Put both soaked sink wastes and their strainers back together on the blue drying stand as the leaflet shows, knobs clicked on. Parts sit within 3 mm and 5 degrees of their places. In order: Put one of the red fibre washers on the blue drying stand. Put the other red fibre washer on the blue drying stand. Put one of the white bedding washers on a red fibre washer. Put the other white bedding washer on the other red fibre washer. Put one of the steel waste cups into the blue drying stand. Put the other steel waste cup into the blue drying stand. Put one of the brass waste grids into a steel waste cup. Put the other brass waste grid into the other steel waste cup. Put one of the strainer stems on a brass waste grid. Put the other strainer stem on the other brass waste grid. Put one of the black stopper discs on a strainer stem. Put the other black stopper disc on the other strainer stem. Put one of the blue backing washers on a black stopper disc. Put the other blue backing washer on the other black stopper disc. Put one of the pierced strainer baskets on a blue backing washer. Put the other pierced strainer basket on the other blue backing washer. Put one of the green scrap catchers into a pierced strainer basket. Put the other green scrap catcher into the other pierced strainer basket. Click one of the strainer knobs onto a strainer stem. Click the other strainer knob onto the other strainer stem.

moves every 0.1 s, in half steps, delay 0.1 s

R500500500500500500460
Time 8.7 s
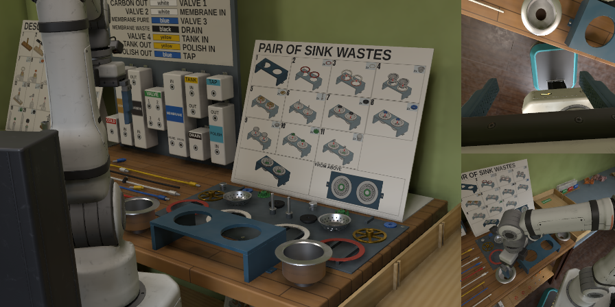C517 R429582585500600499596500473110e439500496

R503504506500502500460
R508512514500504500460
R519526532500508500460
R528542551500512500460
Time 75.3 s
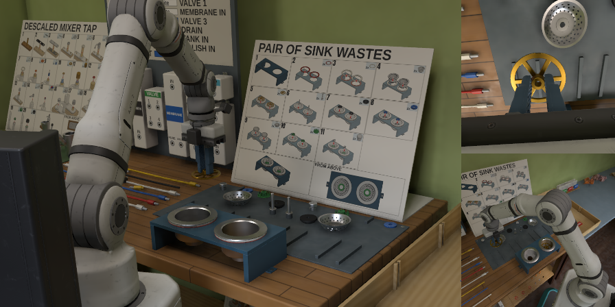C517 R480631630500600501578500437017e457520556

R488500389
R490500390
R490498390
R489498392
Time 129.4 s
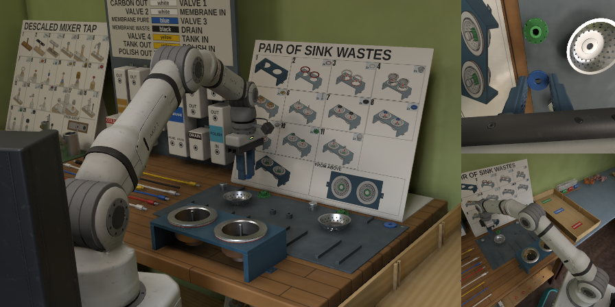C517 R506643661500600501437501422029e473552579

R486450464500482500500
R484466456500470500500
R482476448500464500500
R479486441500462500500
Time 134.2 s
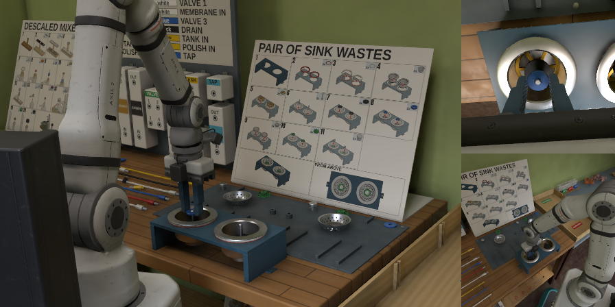C517 R475636578500600500578500437029e451504526

R498510499
R498510499
R500510500
R502510501
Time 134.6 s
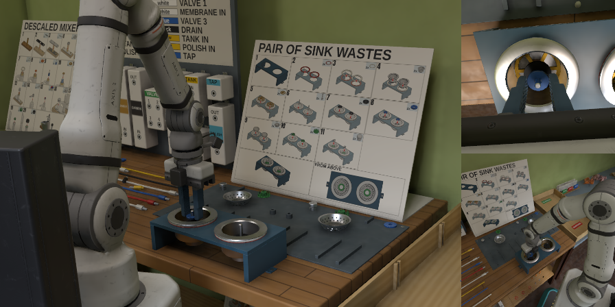C517 R475638578500600500578500437029e452505527

R500510500
R500510500
R498510499
R500510500
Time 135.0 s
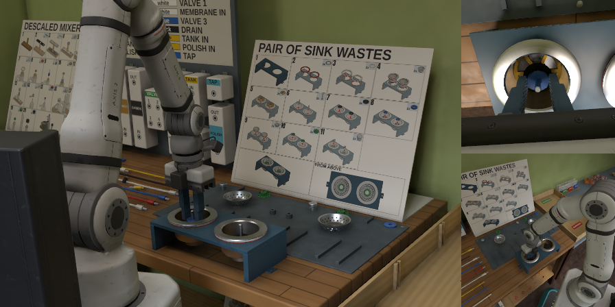C517 R475640578500600500578500437029e453506529

hold
R500502500500500500510
R500500500500500500509
hold
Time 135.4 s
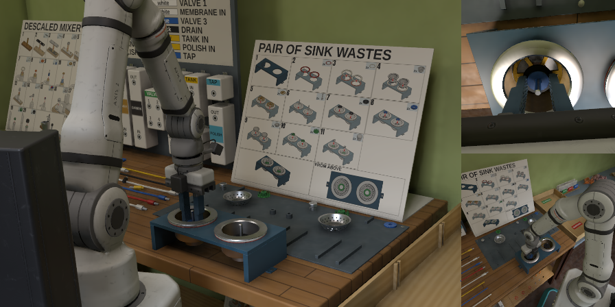C517 R475642578500600500578500437029e453506530

hold
hold
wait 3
R501488498
R501472498
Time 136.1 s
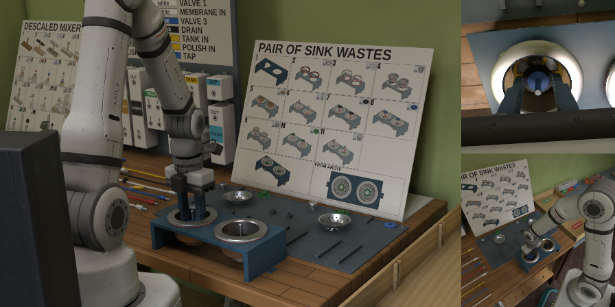C517 R475641578500600500578500437038e453506529

R501450498
R504436500
R524444502
R550462506
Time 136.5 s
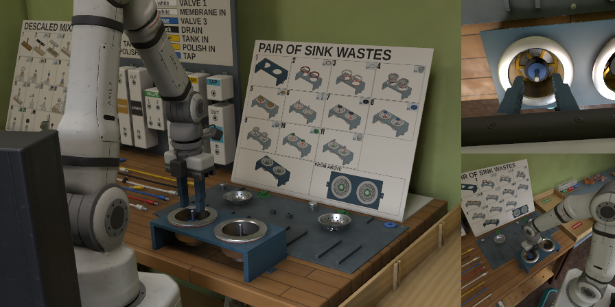C517 R476631578500600500578500437038e450503523

R580484510
R601494513
R610500513
R615500514
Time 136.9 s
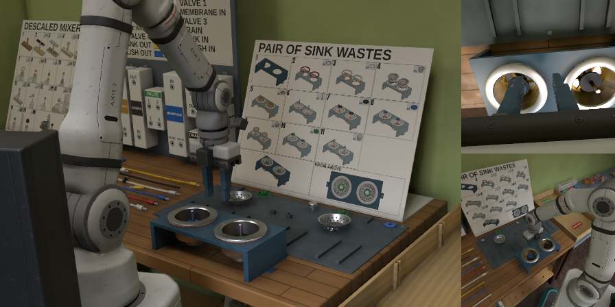C517 R495628581499600500578500437038e457505525

R615500514
R615500514
R615502514
R615502514
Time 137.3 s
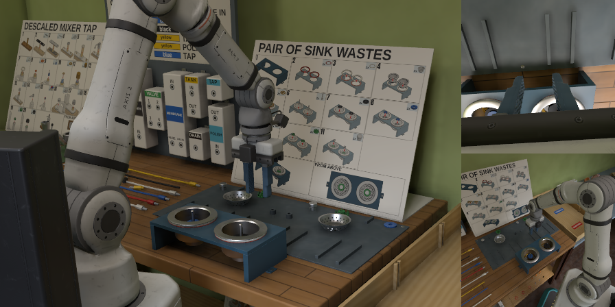C517 R516628583499600500578501437038e466509529

R615500514
R613500513
R612500514
R612500514
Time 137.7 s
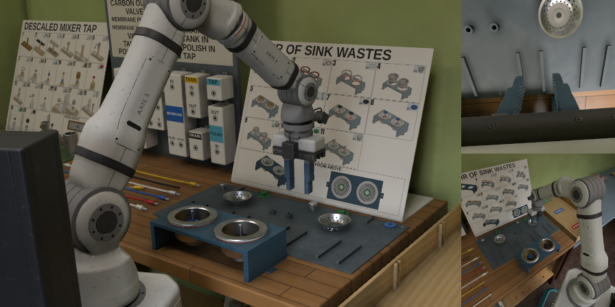C517 R542628587499600500578501437038e483518536

R615500514
R615500514
R615500514
R612502514
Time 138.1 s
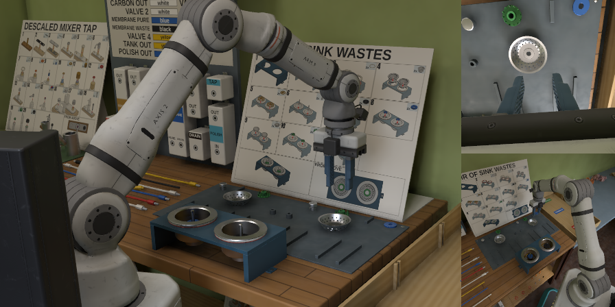C517 R565628590499600500578501437038e497530540

R609510512
R604520512
R585542510
R559560509
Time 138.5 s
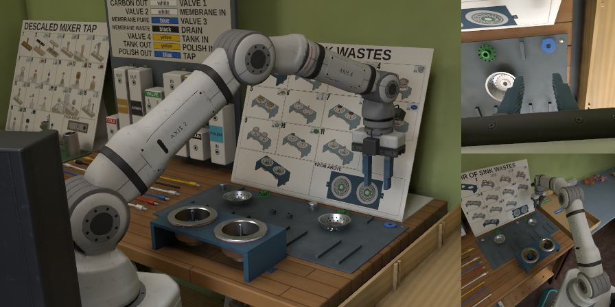C517 R586632592499600500578501437038e511548544

R532566505
R515558502
R503540499
R500524500
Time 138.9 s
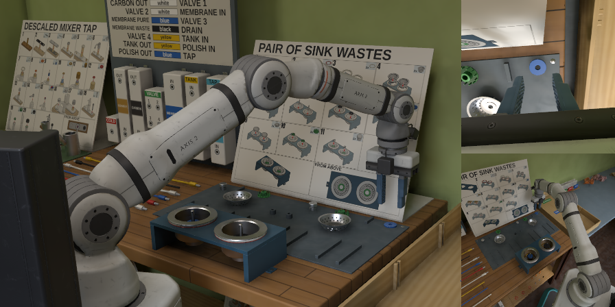C517 R590644593499600500578500437038e516557546

R500512500
hold
hold
hold
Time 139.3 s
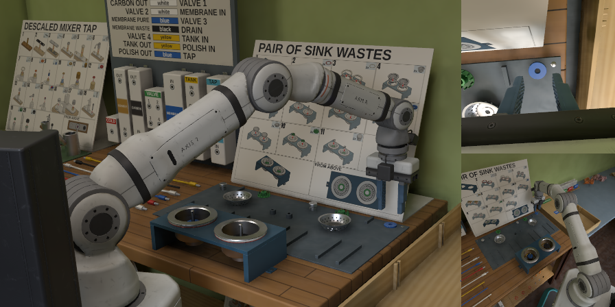C517 R590646593500600500578500437038e516557546

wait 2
R500506500
R500512500
R500526500
R500534500
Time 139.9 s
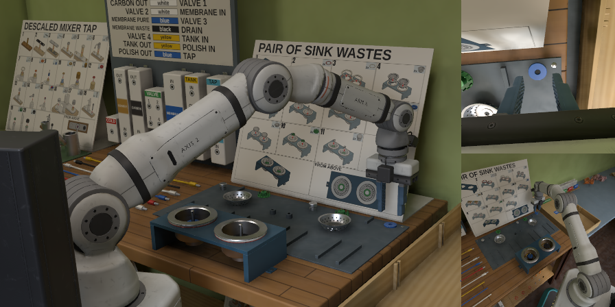C517 R590648593500600500578500437038e516558546

R497536501
R499530502
R500520500
R501512498
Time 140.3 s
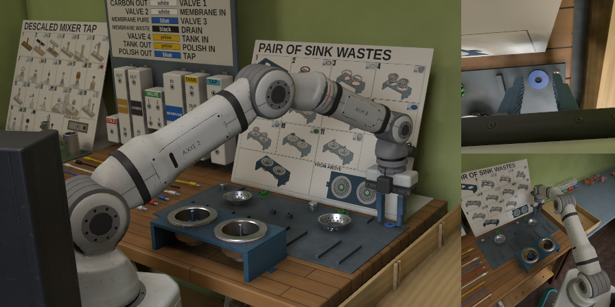C517 R590654593500600500578500437038e517561547

R500506500
R500502500
R500502500500500500494
hold
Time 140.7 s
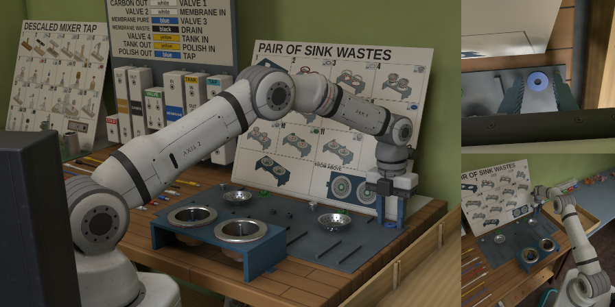C517 R590655593500600500578500437037e517561547

hold
R499502502500500500494
hold
R497502501500500500494
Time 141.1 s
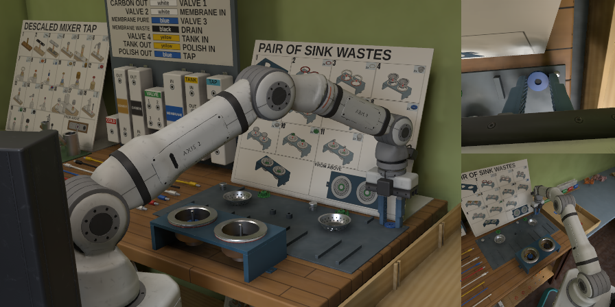C517 R590655593500600500578500437029e517561547

R498502499
hold
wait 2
R500490500
R500472500
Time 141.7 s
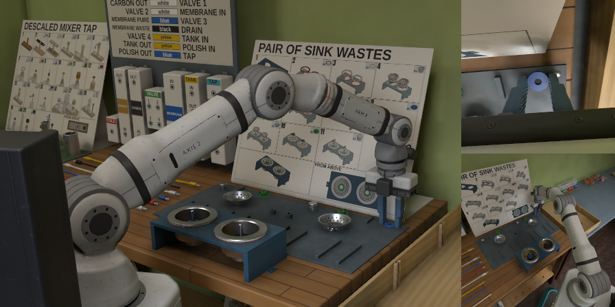C517 R590655593500600500578500437029e517561547

R500440500
R495416497
R480406491
R461412484
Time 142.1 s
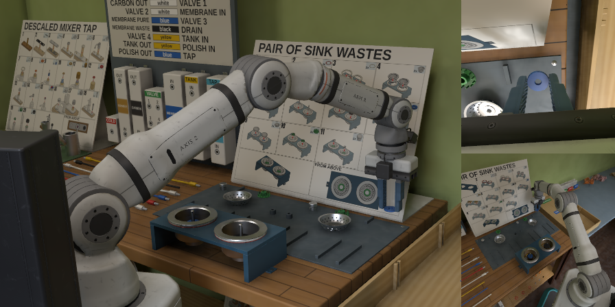C517 R589640592500600500578500437029e514552545

R436430474
R415454467
R399478462
R393492461
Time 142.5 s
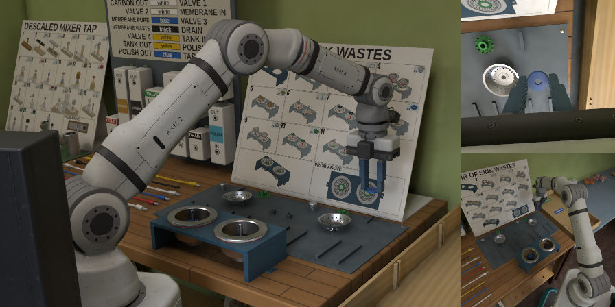C517 R573630586501600500578500437029e501533539

R392498458
R392498458
R391498457
R390500459
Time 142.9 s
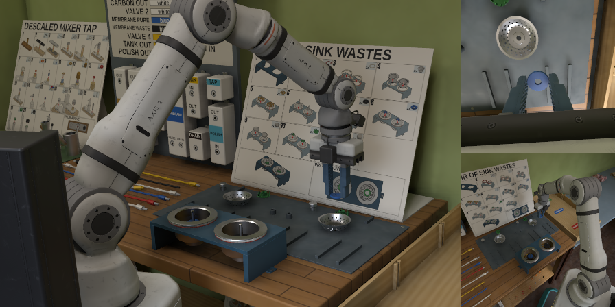C517 R551629578501600500578499437029e487519532

R392500458
R392500458
R392498458
R392498458
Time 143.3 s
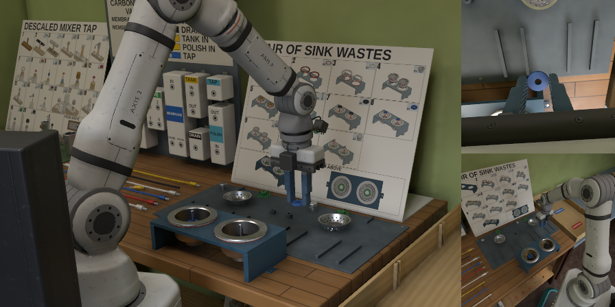C517 R529629569501600500578499437029e473510525

R399500462501500503500
R409502465
R425504470
R441506477
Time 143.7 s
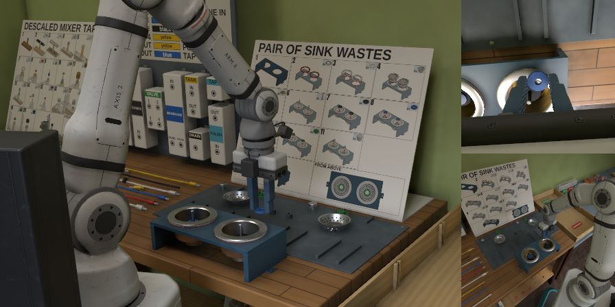C517 R512629562500600500578500437029e463505519

R462508485
R479510492
hold
hold
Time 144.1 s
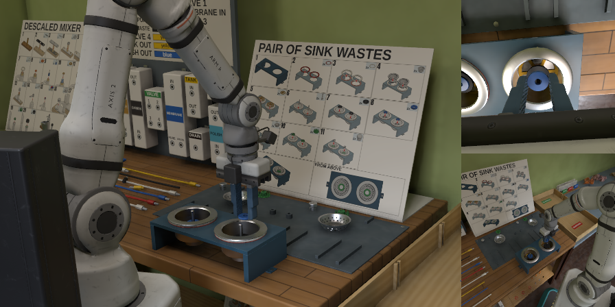C517 R505631559500600500578500437029e459504516

hold
R500500500
hold
R497502498
R496502495
R495502493
R495502493
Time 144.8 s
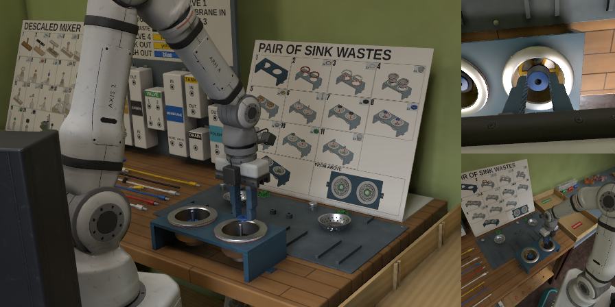C517 R504632559500600500578500437029e458503516

R493502492
R492502493
R495502493
R496502495
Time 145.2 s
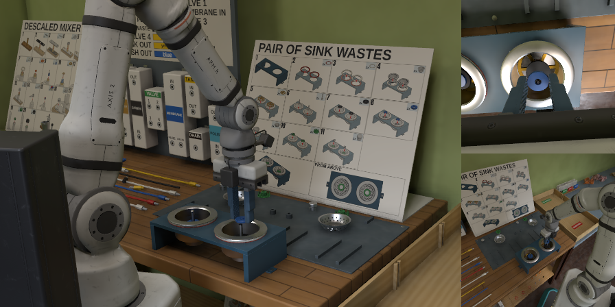C517 R503632557500600500578500437029e458503515

R498506496
R497508498
R498510499
R500510500
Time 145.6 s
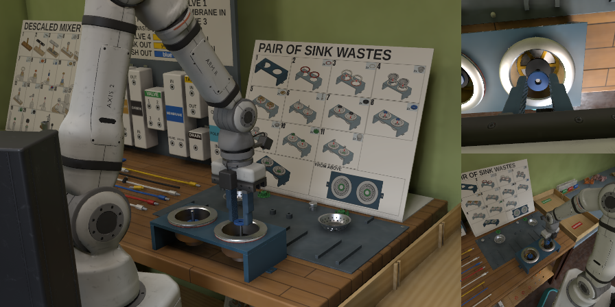C517 R502633556500600500578500437029e458503516

R500512500
R500512500
R500510500
R500510500
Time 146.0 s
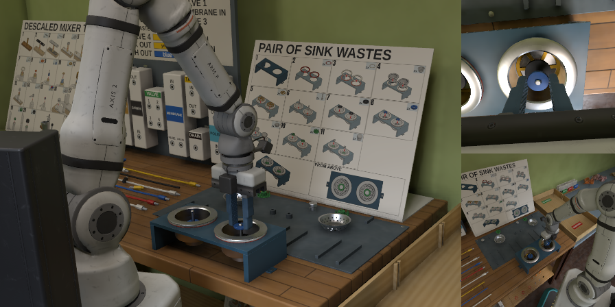C517 R502636556500600500578500437029e460504517

R500510500
R500510500
R500510500
R500512500
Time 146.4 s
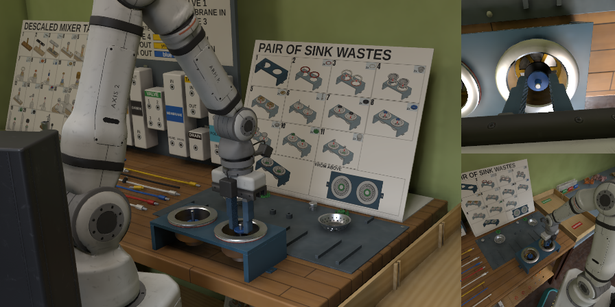C517 R502638556500600500578500437029e461505519

R500512500
R500510500
R500510500
R501510498
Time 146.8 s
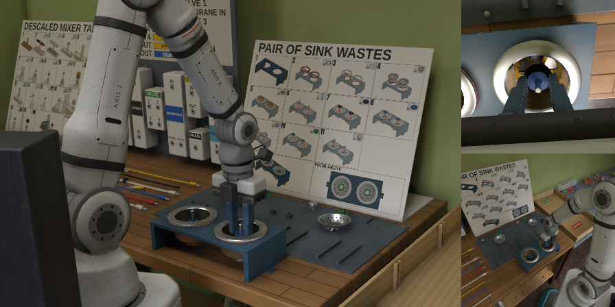C517 R502640556500600500578500437029e463505520

hold
R500502500500500500510
hold
hold
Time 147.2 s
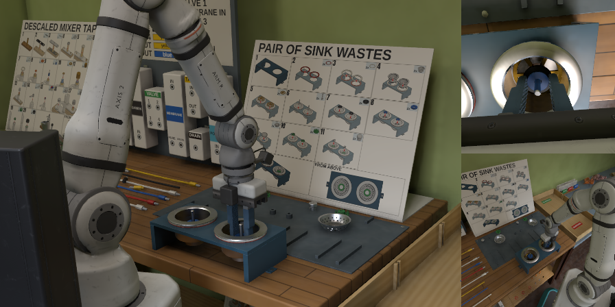C517 R502641556500600500578500437029e464506521

hold
hold
hold
R500486500
R500470500
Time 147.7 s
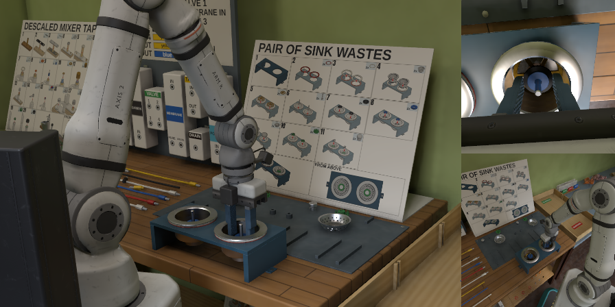C517 R502641556500600500578500437039e464506521

R500448500
R507436504
R525446517
R549466531498500499540
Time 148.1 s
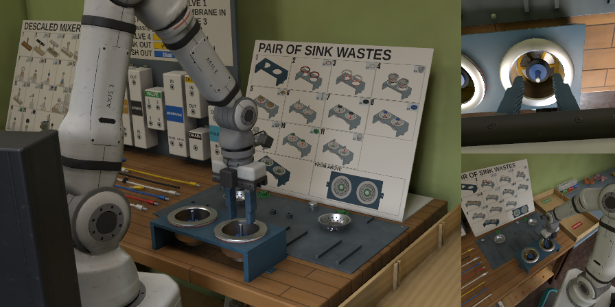C517 R503630557500600501578500437039e458503515

R574486548498500499540
R590496560500500500540
R596500565500500500536
R598500566
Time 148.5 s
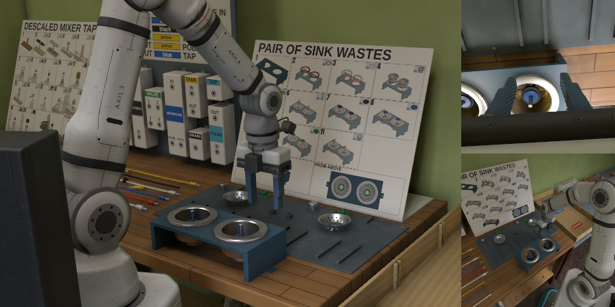C517 R521628569500600500578500437067e468508523

R598500566
R599500565
R599502565
R597506564
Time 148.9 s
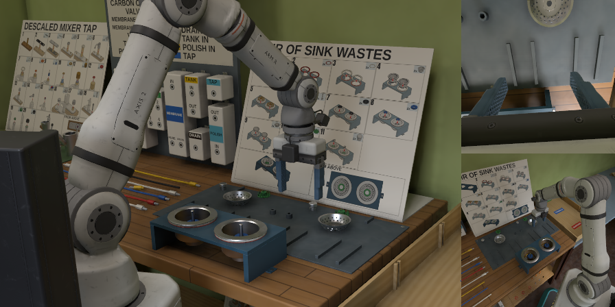C517 R541628583500600499578500437085e482517533

R587522558
R573538550
R548550533
R527552518
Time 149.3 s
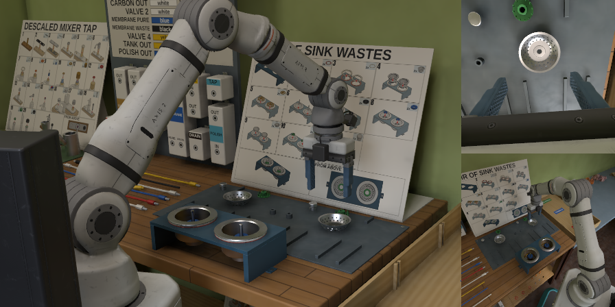C517 R556634593500600499578500437085e494529542

R510542506
R503526502
R500512500
hold
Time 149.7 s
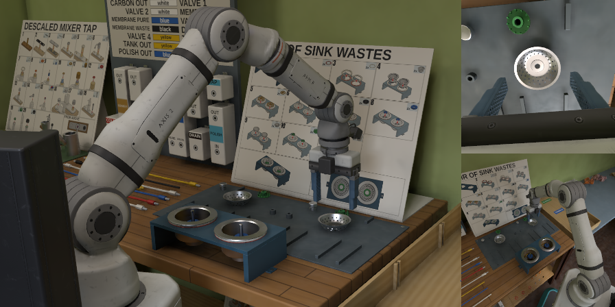C517 R557641594500600500578500437085e496532544

hold
hold
R500506500
R500514500
R500528500
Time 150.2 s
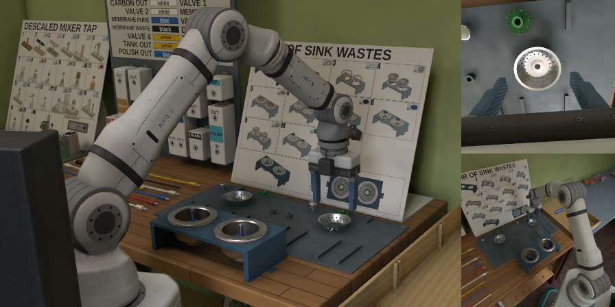C517 R557642594500600500578500437085e497533545

R499538502
R499540502
R500532500
R500522500
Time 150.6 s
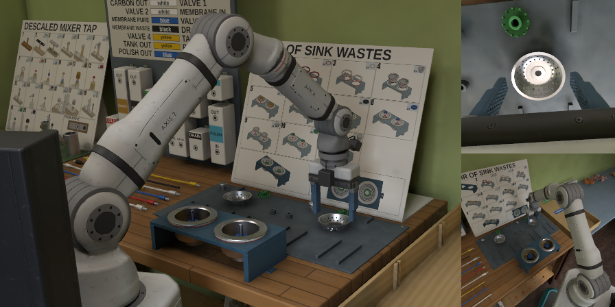C517 R557649594500600500578500437085e498535546

R500514500
hold
hold
R500500500500500500494
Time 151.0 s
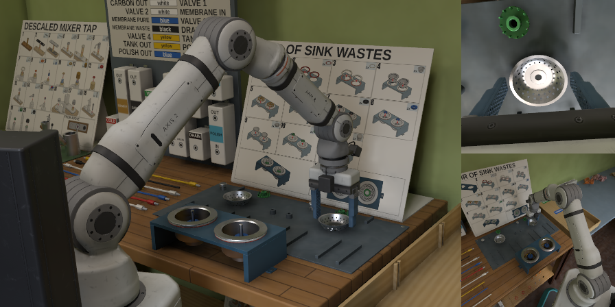C517 R557651594500600500578500437085e499537547

hold
hold
R501498498500500500494
R501498498500500500494
R500500500500500500494
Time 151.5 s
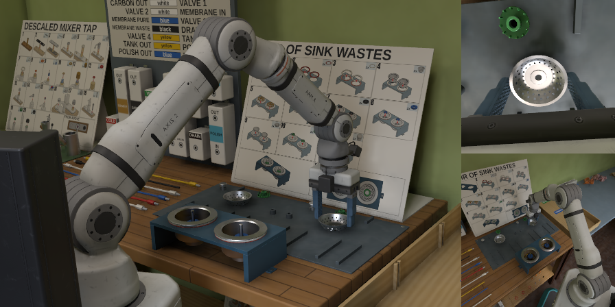C517 R557651594500600500578500437075e499537547

hold
R500500500500500500494
hold
hold
hold
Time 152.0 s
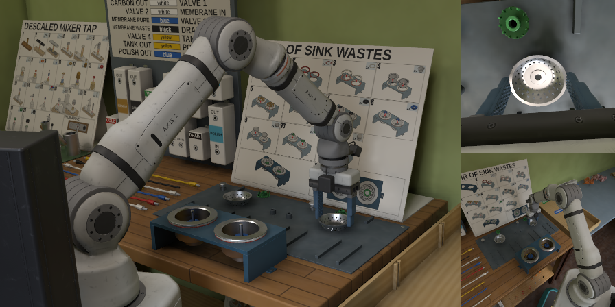C517 R557651594500600500578500437074e500537547

hold
R500486500
R498468499
R497436498
R493414496
R479404488
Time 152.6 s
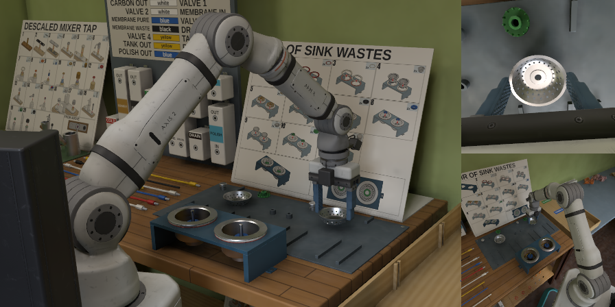C517 R557645594500600500578500437074e497534545

R460412474
R435434460
R417458447
R405480440
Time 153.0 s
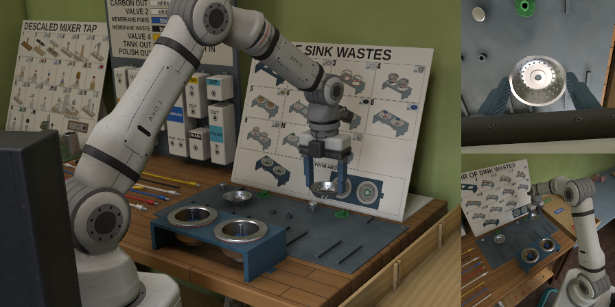C517 R550628589501600500578500437074e488522538

R400494437
R398500436
R397500438
R403500441
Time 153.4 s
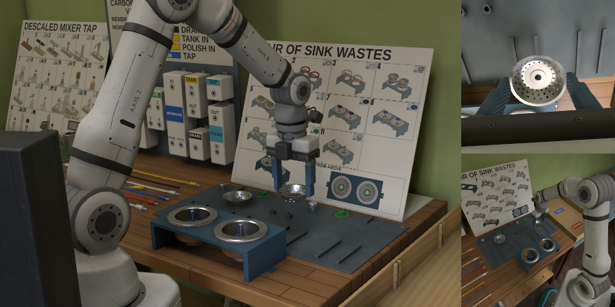C517 R527626575501600500578499437074e470509525

R412500444
R428502453
R442506464
R464510479
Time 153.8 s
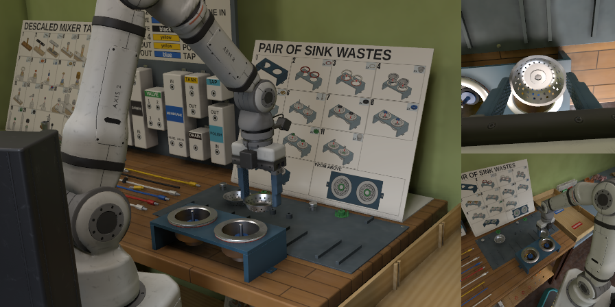C517 R510626564501600500578499437074e459504517

R481510489
R493506496
hold
hold
